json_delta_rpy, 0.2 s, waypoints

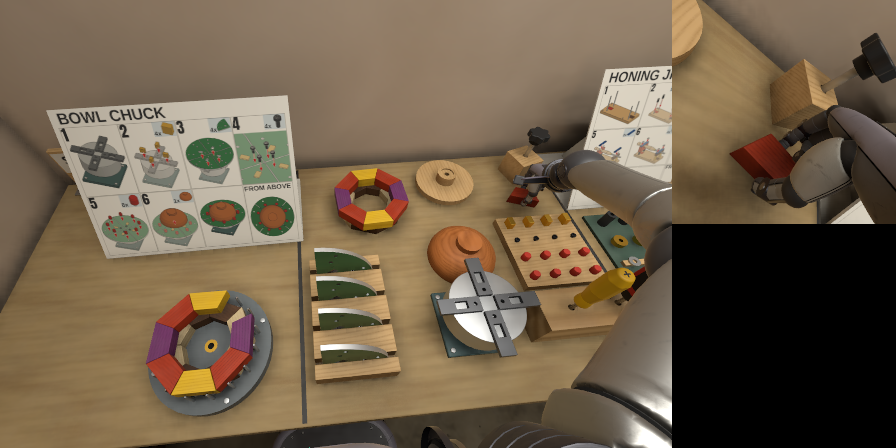R 577 -508 871, 0 0 -100, 93 -38 0, 21, tips 13 14 105, 13 60 105, 5 36 62, -8 34 55. Base. Head -6 54. Camera 123 -10 1451, 58 -6 -81, -10 -100 0

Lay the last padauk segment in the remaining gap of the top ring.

{"arm": {"position": {"x": 0.1, "y": 0.1, "z": 0.0}, "grip": 0.17, "thumb": {"thumb_x": 0.0, "thumb_y": 5.5, "thumb_z": 0.0}, "index": {"index_x": 0.0, "index_y": -6.6, "index_z": 0.0}, "middle": {"middle_x": 0.0, "middle_y": 0.1, "middle_z": -0.4}, "ring": {"ring_x": 0.0, "ring_y": 0.4, "ring_z": -0.8}}, "base": {"forward": 0.1, "left": -0.1, "turn_left": 0.0}, "head": {"pan": 0.1, "tilt": 0.0}}
